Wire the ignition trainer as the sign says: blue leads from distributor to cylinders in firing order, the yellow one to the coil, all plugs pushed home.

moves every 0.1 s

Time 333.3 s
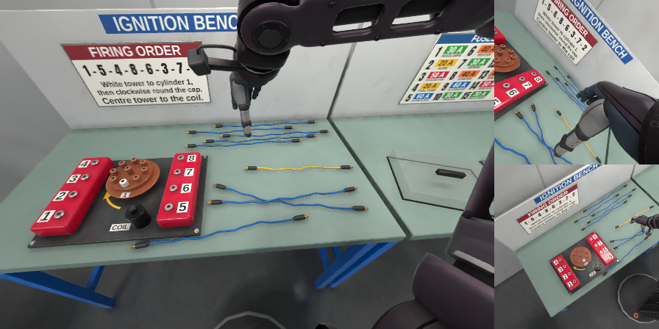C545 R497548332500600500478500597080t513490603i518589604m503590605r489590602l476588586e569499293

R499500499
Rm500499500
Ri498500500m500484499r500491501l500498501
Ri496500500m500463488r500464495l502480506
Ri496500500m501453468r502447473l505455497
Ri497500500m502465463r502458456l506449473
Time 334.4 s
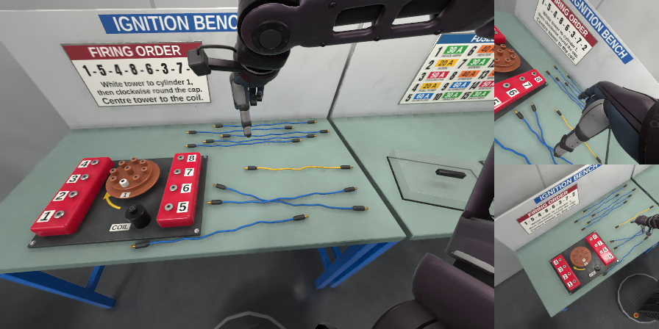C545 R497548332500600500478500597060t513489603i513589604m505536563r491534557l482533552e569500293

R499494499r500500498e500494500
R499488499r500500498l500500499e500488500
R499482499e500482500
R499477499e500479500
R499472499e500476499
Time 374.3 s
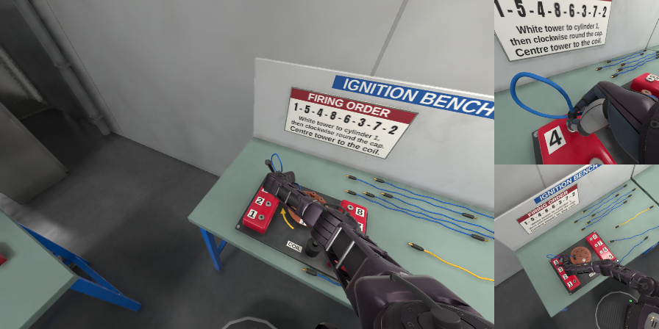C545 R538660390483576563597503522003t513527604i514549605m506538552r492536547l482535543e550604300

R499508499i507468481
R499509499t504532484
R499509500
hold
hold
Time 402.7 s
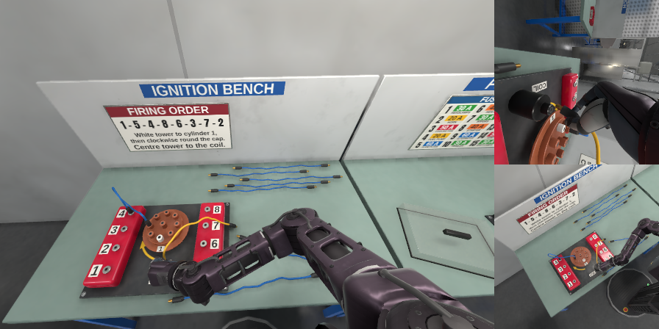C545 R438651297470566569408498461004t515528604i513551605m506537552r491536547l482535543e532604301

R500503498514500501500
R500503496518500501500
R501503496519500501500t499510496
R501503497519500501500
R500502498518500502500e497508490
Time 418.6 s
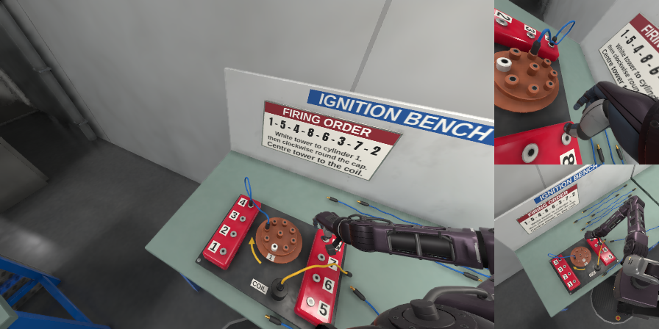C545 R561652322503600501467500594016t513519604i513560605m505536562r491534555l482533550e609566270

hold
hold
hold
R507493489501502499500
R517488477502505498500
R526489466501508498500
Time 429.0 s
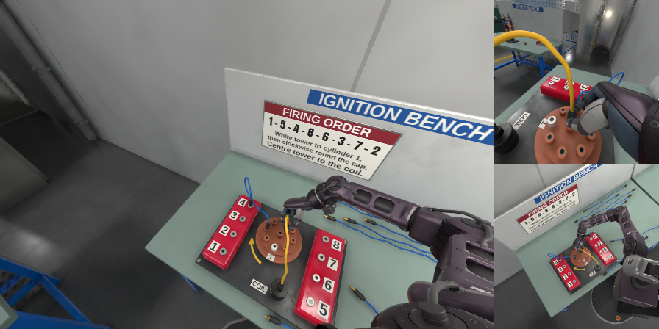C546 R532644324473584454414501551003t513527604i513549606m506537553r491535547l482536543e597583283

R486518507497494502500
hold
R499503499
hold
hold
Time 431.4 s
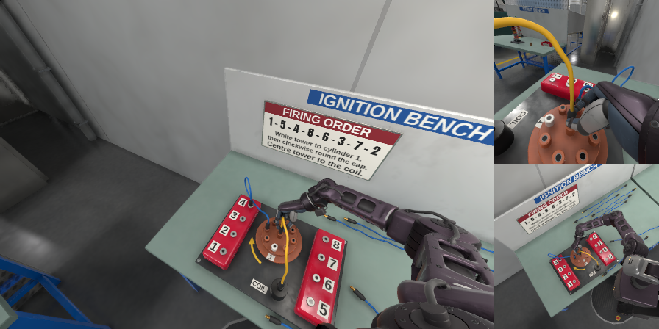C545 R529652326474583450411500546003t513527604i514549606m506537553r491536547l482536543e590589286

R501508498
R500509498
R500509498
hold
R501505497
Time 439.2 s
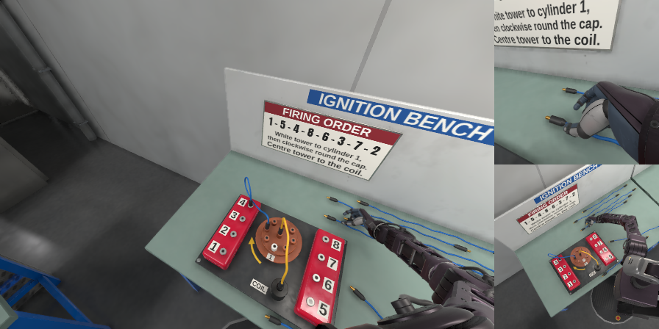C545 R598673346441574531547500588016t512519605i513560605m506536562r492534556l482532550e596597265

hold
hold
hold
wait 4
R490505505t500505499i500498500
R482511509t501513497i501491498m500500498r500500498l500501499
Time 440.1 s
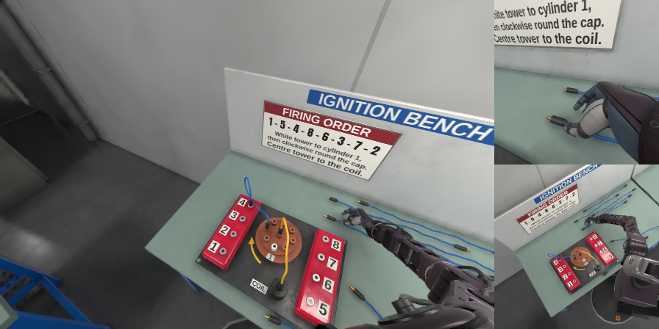C545 R595674348441574531547500588013t512522604i513558605m506536562r492534556l482533550e595598266

R480516510t500505499i500497500m499500500r500500499l500501500
R485517507t500496501i500501501
R491516505m500500501r500500501l500500501
R495512502t500495501
R497507501
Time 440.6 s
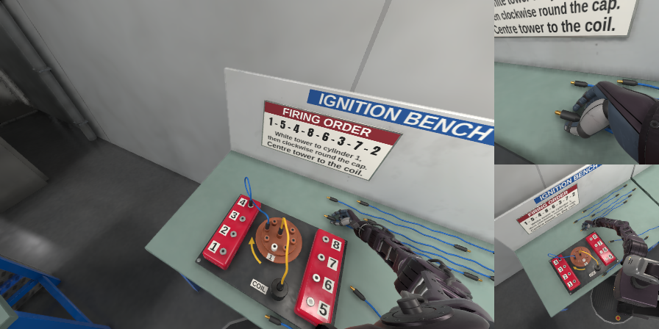C545 R591682350441574531547500588013t512521605i513558605m505536562r492534555l482533550e586605272

hold
hold
Rt500507500i500495500
R499499499
Ri500494500
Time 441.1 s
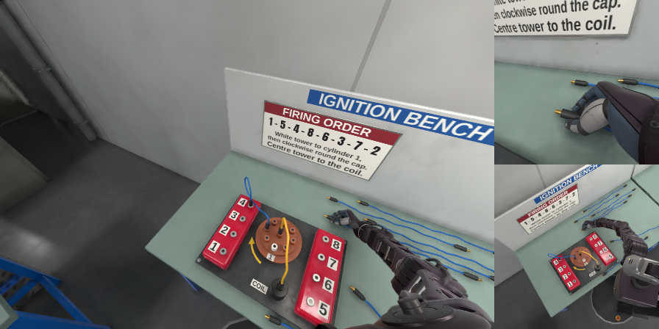C545 R591682350441574531547500588006t514526605i513554606m505536562r492534556l482533550e586605272

Rt499506500i500494500
Rt499502499i500498499
Rt500510497i501491497m500500499r500500499l500500499
Rt501517493i503484493m500500497r500500497l500500498
Rt501519493i503482493
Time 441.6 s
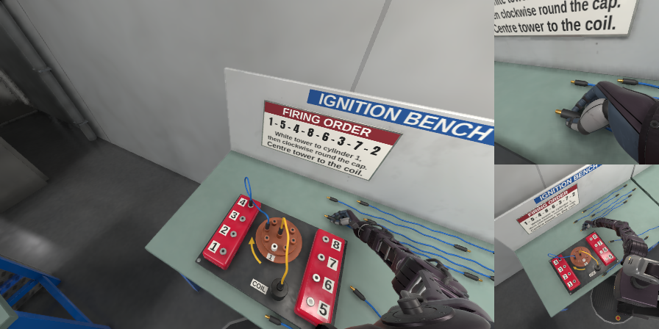C545 R591682350441574531547500588003t513528604i513551605m506537561r492534554l482533549e586605272

Rt501511496i502489496m500500497l501500498
Rm500500497r500500498l501500498
Rr500500498
Rm500500497r500500498l500500498
hold
Ri501490497m500500497r500500498l500500498
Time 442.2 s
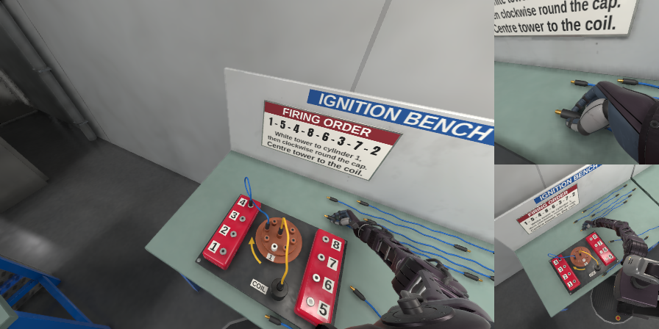C545 R591682350441574531547500588003t513528604i513551605m506537555r492534550l482533546e586605272

hold
Rr499500498l500500498
Rm500501499r499501498
hold
hold
R496487499502498498500
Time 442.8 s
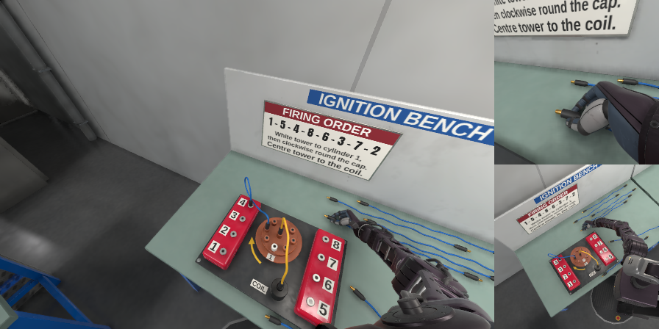C545 R590682350441574531547500588004t513528604i513552605m506538553r491534548l482533544e586605272

R493475498503495496500
R488469495506491493500
R484472494508487490500t501513496i502486495r500501499l500501500
R482476494509485488500t502516495i503484494
R482480494509485488500t502518493i503482493
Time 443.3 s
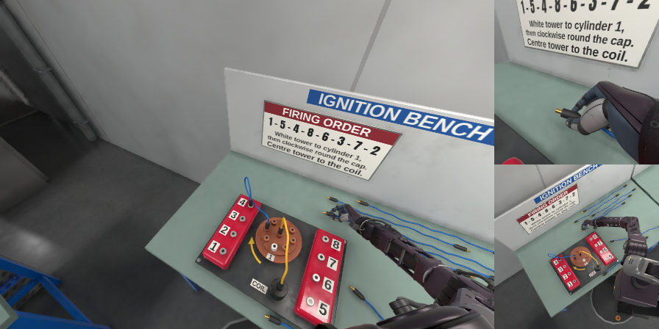C545 R584669348447580530529484594003t513528604i513551605m506538553r491535547l482534543e596599262

R482484493509485488500t502516494i503484494m500500499r500501499l500501499
R481485493509485488500t501510497i502489497
R481485492508485488500
R481486492508485488500
R481487491508486487500
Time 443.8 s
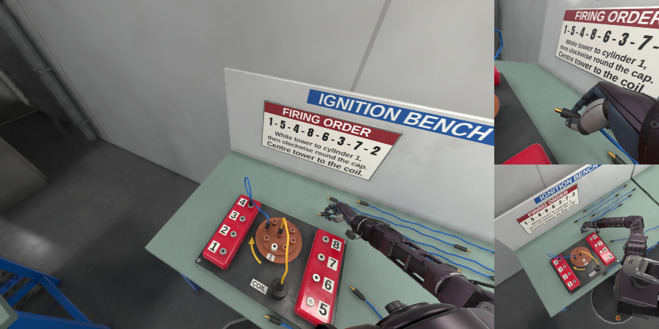C545 R576662344457585529499467594004t514528604i513551606m506538552r492536546l482535542e599596256

R480487490508486487500
R480487490508486486500
R481487490508486486500
R481488489507486486500
R481487489507486486500
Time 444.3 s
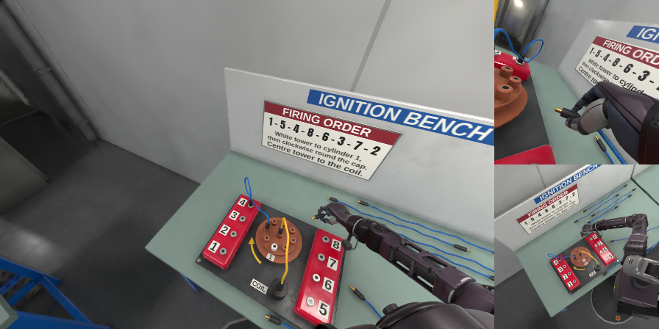C545 R568656339471590533469459586004t514528604i513551606m506538552r492536546l482535542e603592252

R482488490507486486500
R483488490508487486500
R484489491508487486500
R485489492508487486500
R486490493508486486500
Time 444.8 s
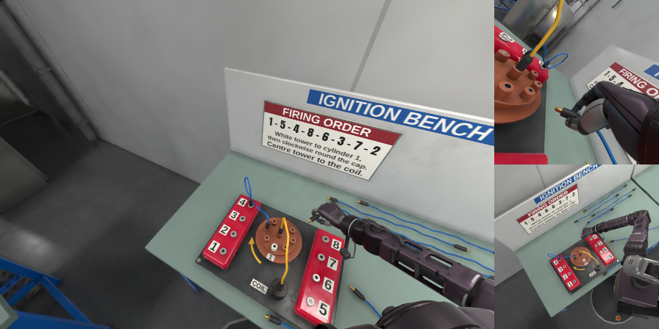C545 R561651335485590540441459570004t514528604i513551606m506538552r492536546l482535542e606586252

R487490494508486486500
R487491495508486486500
R487491495508486487500
R487492496508486487500
R487493495508486487500
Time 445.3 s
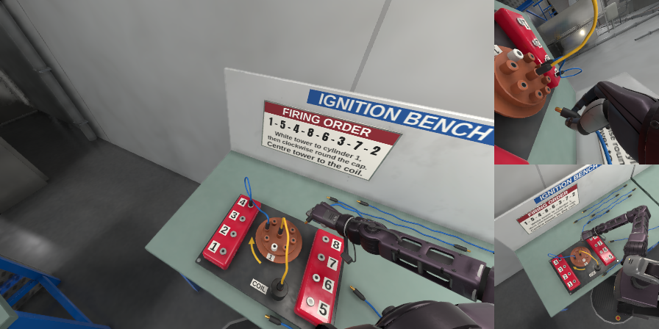C545 R555647333495586550418467548004t514528604i513551606m506538552r492536546l482535542e608580255

R487494496509486487500
R487494495509486487500
R486495495509486487500
R486497495509486487500
R485500494509486488500e499492514
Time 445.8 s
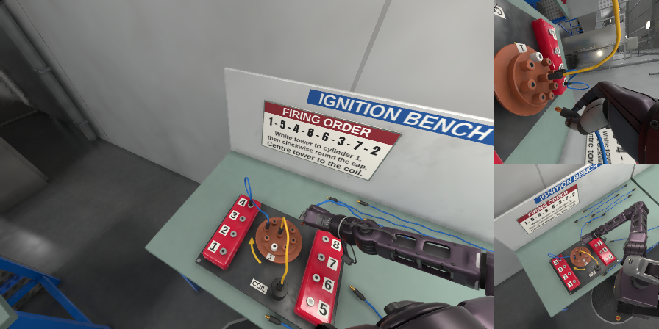C545 R549644331499578562404481522004t514528604i513551606m506538552r492536546l482535542e609575261

R483502494509486488500e498496513
R482504493510485488500e497500512
R482508493509486489500
R484513494508488491500
R487517495505491493500
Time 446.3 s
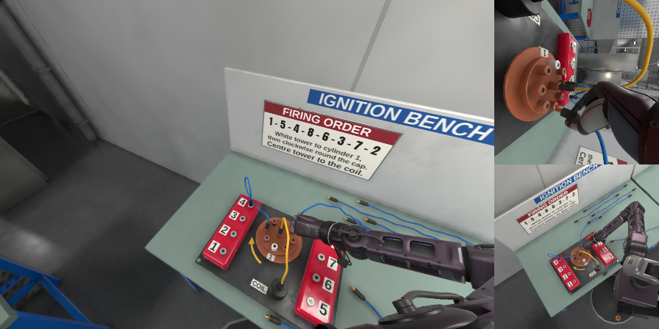C545 R542647328498569573400496500004t514528604i513551606m506538552r492536546l482535542e608575266

R492513497503495496500
hold
hold
hold
hold
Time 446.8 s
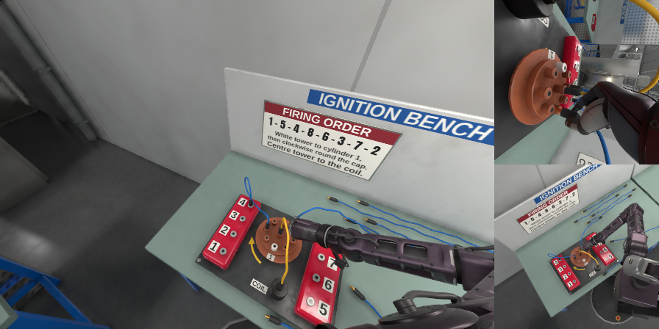C545 R541651328497567574400500496004t514528604i513551606m506538552r492536546l482535542e607578266

hold
R498503500505500496500
R498506500510500494500
R497506499509500494500
R498504499
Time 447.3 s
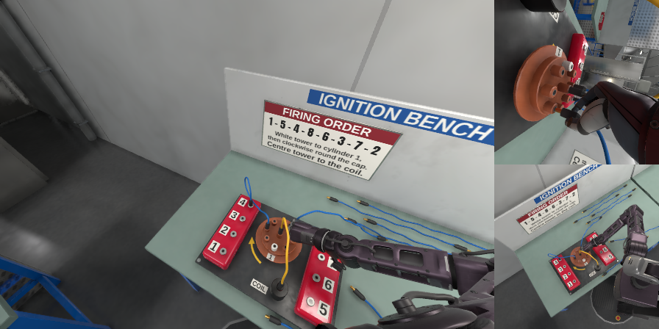C545 R540652328500560580400506496004t514528604i513551606m506538552r492536546l482535542e606581266

R499503500
R499504500t499511497i502489496
R499503500
R499502500
R499502500
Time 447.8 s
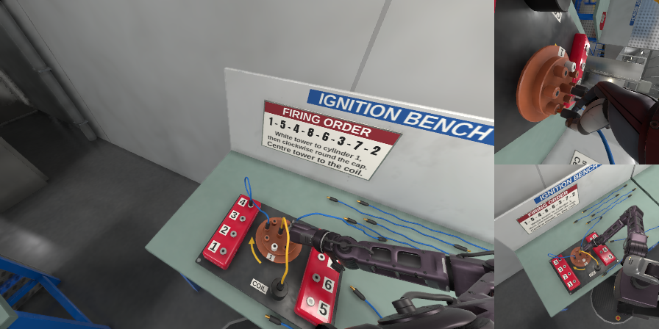C545 R540654328501559580400506496004t513527605i514551605m506538552r492536546l482535542e605582266

Rt500513496i501489496
Rt501516495i502486495
Rt501518493i502484493
Rt502520492i503481492
Rt502522491i504479491
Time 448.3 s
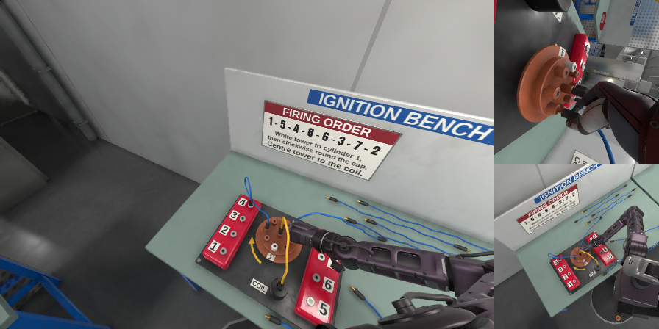C545 R540654328501559580400506496003t513528604i513551605m506538552r492536546l482535542e605582265

Rt503527487i505474487
R500503500t504530485i506471484
R501506500t504531484i506470483
R501509500
R501510501
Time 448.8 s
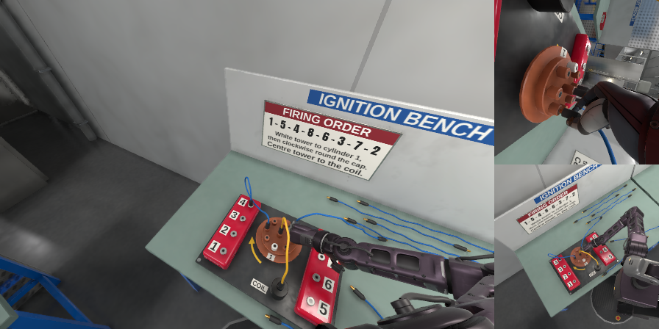C545 R541655328500559581400506496002t513529604i513551605m506538552r492536546l482535542e605584265

R502509501
hold
hold
hold
hold
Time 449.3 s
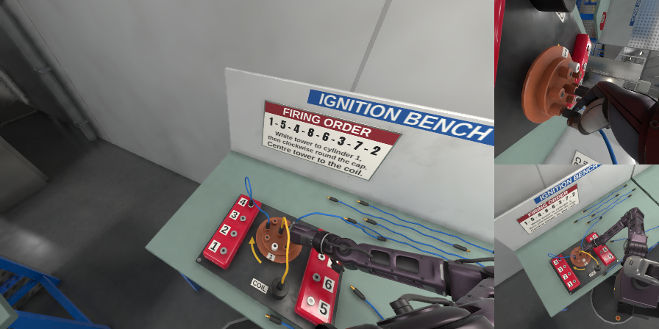C545 R541656328500559581400506496002t512530604i513551605m506538552r492536546l482535542e605585264

hold
hold
hold
hold
hold
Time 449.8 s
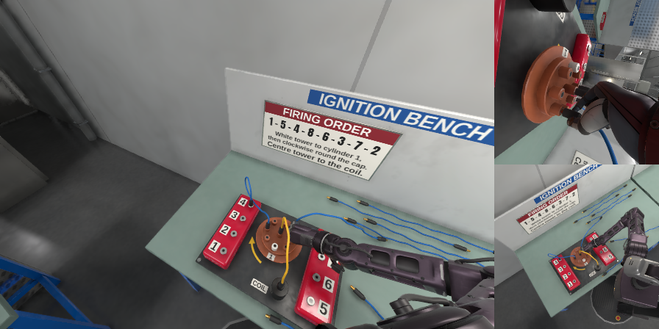C545 R541656328500559581400506496002t512530604i513551605m506538552r492536546l482535542e605585264

R500503501t504521491i504477490
R499501500t501507498i501493498
Rt500499500i500501500
R499500500499501500500t500498500i500502500
R498492501495503503500i500501500
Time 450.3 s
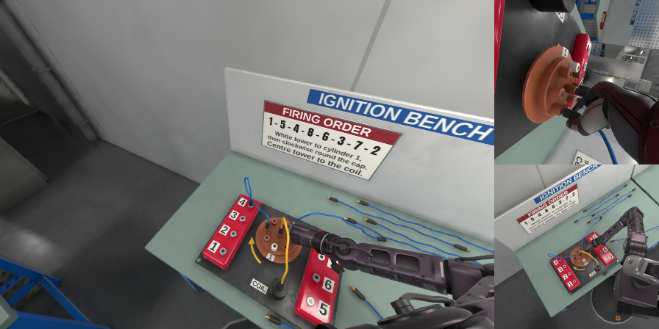C545 R541655327501560580400506497006t512527604i513554605m506538552r492536546l482535542e605584264

R497483502491504506500
R497484502492504505500
Ri500499500
hold
hold
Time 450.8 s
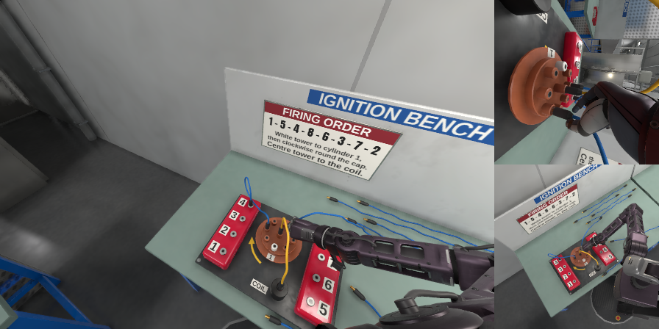C545 R540651328501567575400500501006t512526604i513553605m506538552r492536546l482535542e606579267

hold
hold
hold
R498501500
Rt499501500
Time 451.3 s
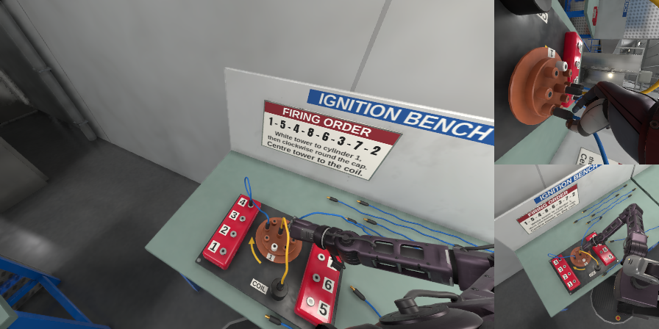C545 R540651328501567575400500501006t512526604i513553605m506538552r492536546l482535542e606579267

hold
hold
R500498500t500501499
R500497499t501500500i500495500m499499510r500498509l501498508
R500498499
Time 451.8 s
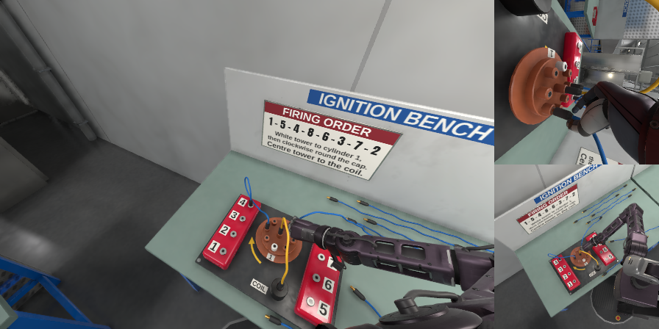C545 R541651327501567574400500501004t512527604i513551606m505536557r492534551l482533546e606579267

R499501500t501498501i501494500
R499503500i501494500
R499503501499500500500t500501500i500497500
R498502502497500498500t501506498i501494497l500500499
R498502503495500496500t502511497i502491496m500500497r500500497l500500498
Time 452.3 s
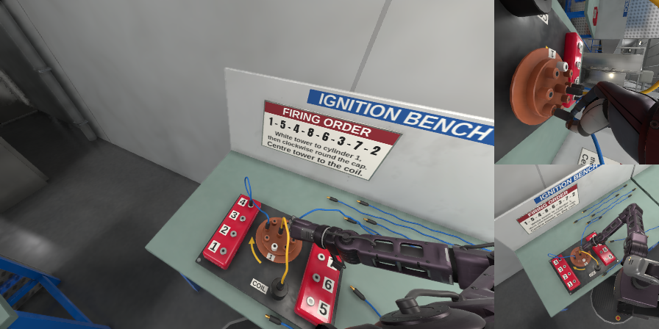C545 R541652328501568574400501501004t512525605i513547606m505537562r492534555l482533550e606579268

R498502502496500496500t502515495i502487494
R499502501t502516495i502486494l501500498
Rm501500497r500500498l501500498
Rr500500498
Rm500500497r500500498l500500498
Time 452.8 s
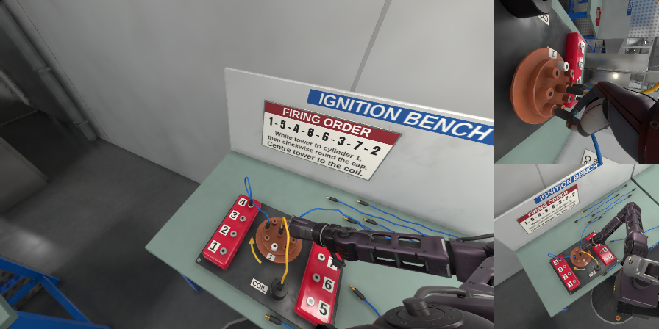C545 R541652328503570572400504501002t512526604i513547605m506537557r492534551l483533547e606577271

R498503499501500497500t503523491i504479490m500500497r500500498l500500498
R497506498504500493500t505531485i507472483r500500498
R497510498504500492500t505532484i507470482m500500498r500501498l500501498
R500515498502500494500t505532484m500501498
R503517499i507470481r500501498
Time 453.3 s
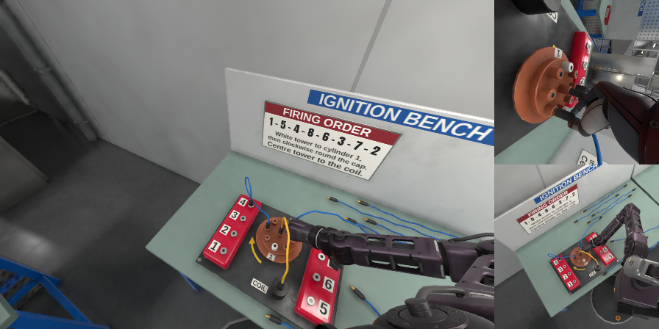C545 R540653328508565576401512501001t509528604i513547605m506538554r492535548l482534544e605579273

R505517500t507532484i507469481l500501499
R503511502
R501505502
R499501502t509530486i506471483r500501500
R498497502t508517494i503485493m500498503r500500503l500500501
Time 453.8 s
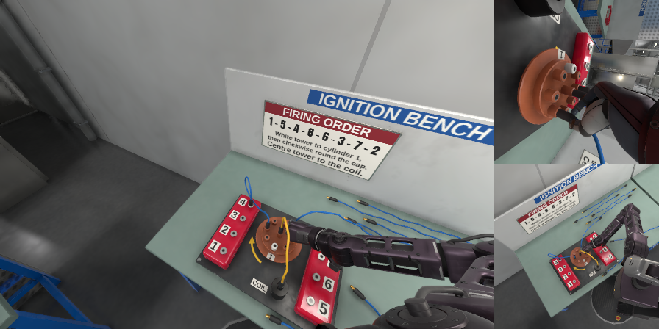C545 R540654327509566575401512501002t507527604i514547605m506538553r492535547l482535543e605579272

R498496502t506501500i500503499m500497505r500499507l501498505
Rt504495501i498509500m500499505l501498506
Rt503495500i498510500m500500505
Rt502496500i498508500m500501504l500500503
Rt501498500i500502500r500500502
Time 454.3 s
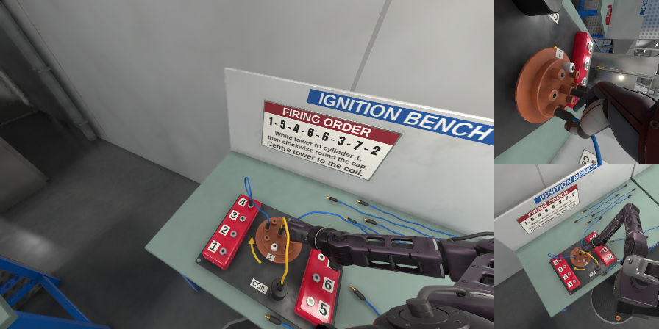C545 R539653327509566575401513501012t513522604i513557605m506536561r492534554l482533550e604578272

R500498498500501500500t500496500i500503500
R504491490500505502500m500500501
R511483480500510504500t500498500
R518481477499515505500
R523484480499518506500
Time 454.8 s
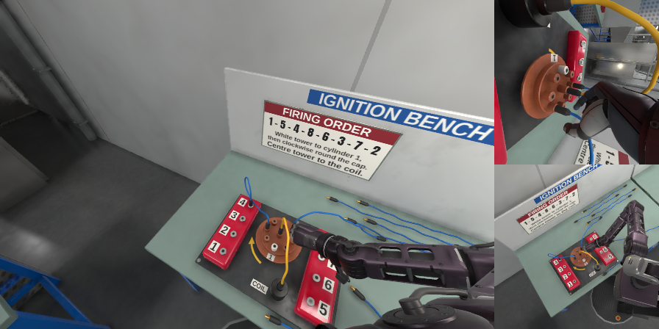C545 R545647320517567572402508516016t513519604i513560605m506536562r492534556l482533550e608573268

R527488485499520507500
R529490487499520506500
R532490489498520506500
R535491489498521506500
R539492490498521505500
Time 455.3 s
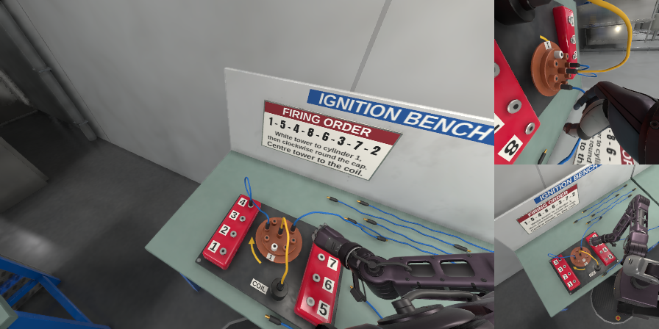C545 R562643314532572561412498548016t513519604i513560605m506536562r492534556l482533550e611562264

R541493492498520505500
R545494494497520505500
R547495496496521505500
R549497498496521504500
R551499500497521504500
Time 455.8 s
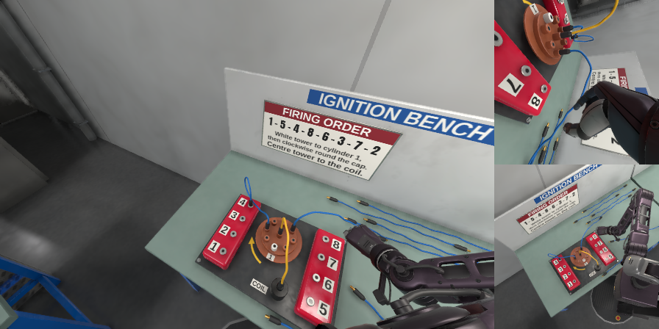C545 R585641311544578544434495575016t513519604i513560605m506536562r492534556l482533550e612549264

R550501501497520504500
R549502503496520504500
R546504506496520504500
R544505508497521504500
R540506509497521505500
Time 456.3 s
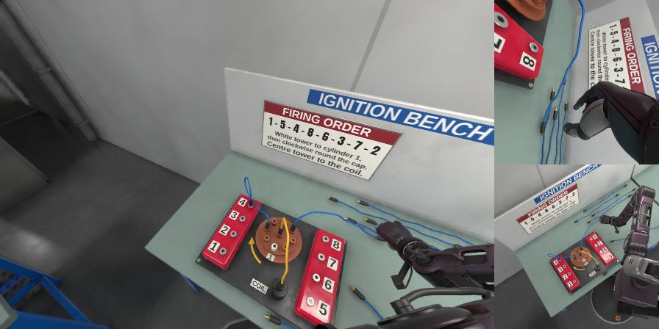C545 R609643313550584523464496593016t513519604i513560605m506536562r492534556l482533550e612543264

R537507510497520505500
R533509511497520505500
R530512511497520505500
R527515512498520506500
R524518512498519506500
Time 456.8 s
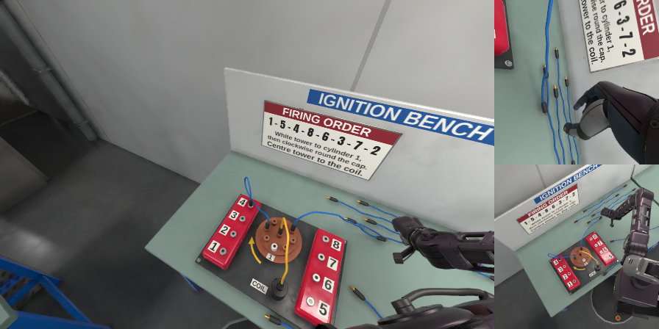C545 R625649318545589502498499600016t513519604i513560605m506536562r492534556l482533550e612548264

R518521509498515504500
R511521506499510502500
R504514503
hold
R499500500
